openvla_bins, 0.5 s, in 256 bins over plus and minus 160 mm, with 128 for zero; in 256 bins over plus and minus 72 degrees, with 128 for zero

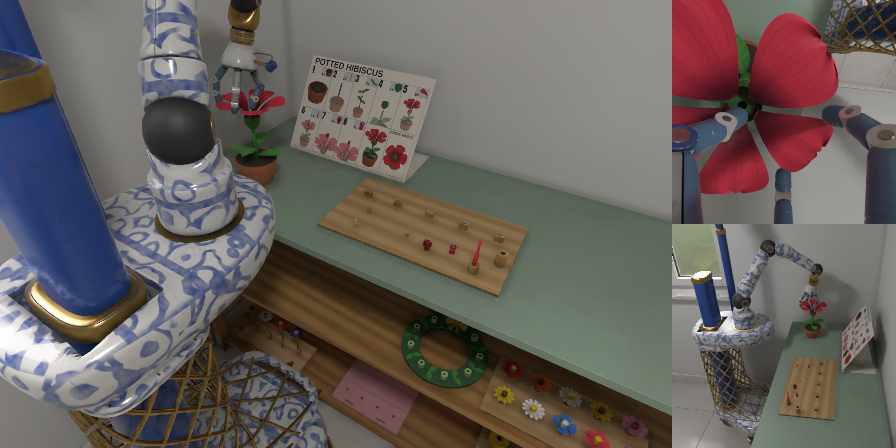R -261 -313 1105, -20 87 44, -77 14 -62, 82, tips 0 -48 146, 43 24 147, -43 24 147. Camera 669, 0 -79 -61

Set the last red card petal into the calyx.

128 128 128 128 128 128 160 128 125 128 132 130 127 125 130 128
